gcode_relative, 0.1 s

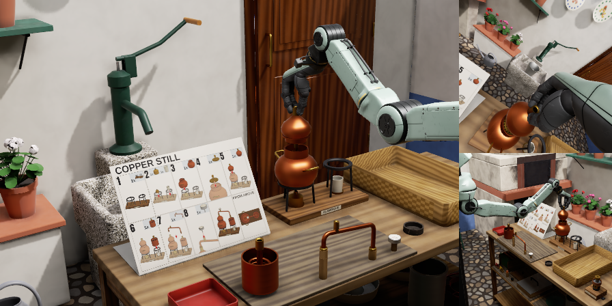R 622 614 1180, 3 1 -100, 64 77 2, 10, tips 19 40 148, 31 70 149, 8 69 149, -13 52 68. Base. Camera -1153 192 1706, 88 32 -34, 33 -94 -3

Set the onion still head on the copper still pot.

G91 G1 X0.0 Y0.0 Z0.0 A0.0 B0.0 C0.0 S0.0
